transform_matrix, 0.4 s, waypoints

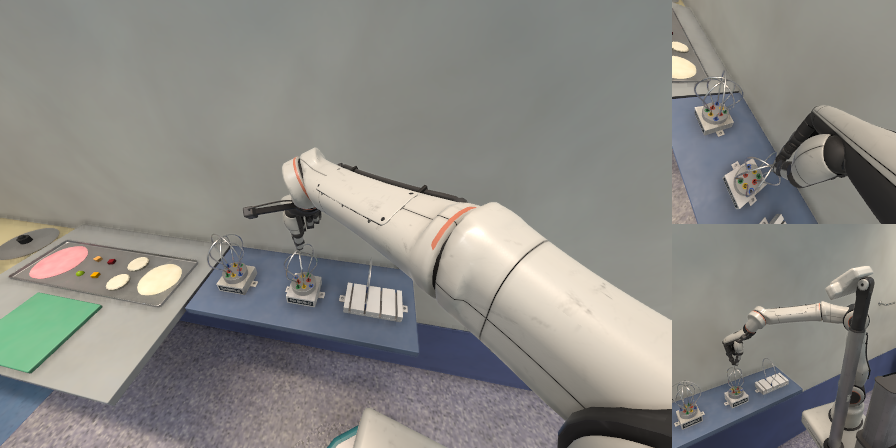R 406 473 246, -1 -1 -100, 74 68 -1, 0, tips 21 58 177, 24 74 179, 9 61 101, -14 57 90, -30 57 81. Base. Camera 19 192 691, 71 31 -63, 40 -92 0
matrix: -0.675 0.737 -0.009 0.406 0.737 0.675 -0.007 0.473 0.001 -0.011 -1.000 0.246; gripper: 0.000; thumb: 0.021 0.058 0.177; index: 0.024 0.074 0.179; middle: 0.009 0.061 0.101; ring: -0.014 0.057 0.090; little: -0.030 0.057 0.081
base: 0.000 0.000 0.000

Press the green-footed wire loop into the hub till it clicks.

matrix: -0.227 0.974 0.000 0.407 0.974 0.227 -0.010 0.474 -0.009 -0.002 -1.000 0.247; thumb: 0.021 0.061 0.176; index: 0.024 0.071 0.177; middle: 0.009 0.063 0.096; ring: -0.015 0.058 0.085; little: -0.029 0.057 0.078
